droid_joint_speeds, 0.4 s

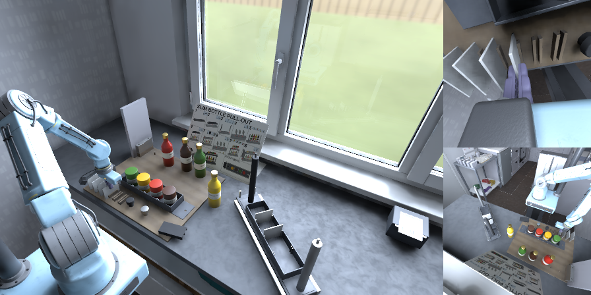R joints -75 53 -39 118 54 40 -21, 368 322 66, 0 0 -100, 0 -100 0, 3. Torso joints 587. Base. Camera -80 -539 886, 69 43 -58, 54 -84 1

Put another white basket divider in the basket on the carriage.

[-0.13, -0.21, -0.22, 0.04, -0.33, 0.20, 0.14, 1.00, 0.001, 0.000, 0.000, 0.000]
